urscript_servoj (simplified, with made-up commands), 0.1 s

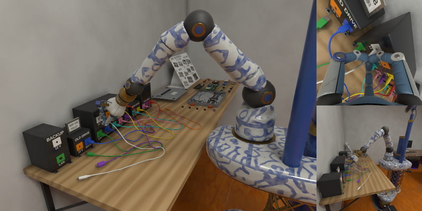R joints -37 38 -23 103 50 -2 32, 674 168 112, 71 1 -70, 37 -85 37, 4, tips 0 -11 133, 6 4 130, -10 5 133. Torso joints 495. Base. Camera 42 841 494, 43 -83 -34, -89 -45 -4
servoj([-0.6443, 0.6687, -0.4044, 1.7927, 0.8643, -0.0389, 0.5626])
rq_move(248)
set_thumb([0.000, -0.011, 0.133])
set_index([0.006, 0.004, 0.130])
set_middle([-0.010, 0.005, 0.133])
set_torso([0.495])
set_base([0.000, 0.000, 0.0000])

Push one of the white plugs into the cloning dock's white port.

servoj([-0.5935, 0.6718, -0.3434, 1.7856, 0.8442, -0.0916, 0.5763])
rq_move(255)
set_thumb([0.000, 0.000, 0.126])
set_index([-0.003, -0.002, 0.123])
set_middle([0.004, -0.002, 0.122])
set_base([0.000, 0.000, -0.0001])
